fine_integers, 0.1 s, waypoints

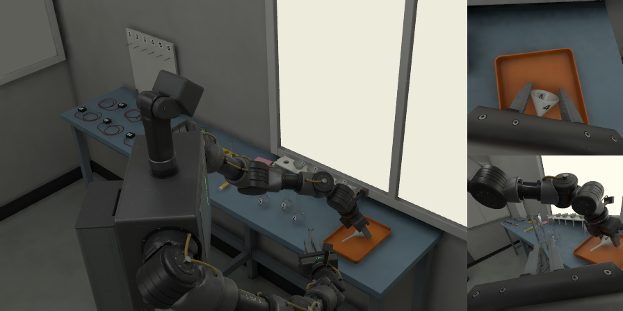R 420 288 162, -14 99 -5, 99 14 0, 13. L 632 492 26, 44 19 -88, 40 -92 0, 48. Camera 255 -1167 1444, -3 84 -54, 100 -1 -7
42046,28805,16213,-11342,-13129,-10808,1310,63228,49206,2571,-28876,-5956,-7443,4790

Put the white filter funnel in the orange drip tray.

42023,28754,16248,-11317,-13180,-10794,828,63226,49206,2377,-28874,-5952,-7468,4371
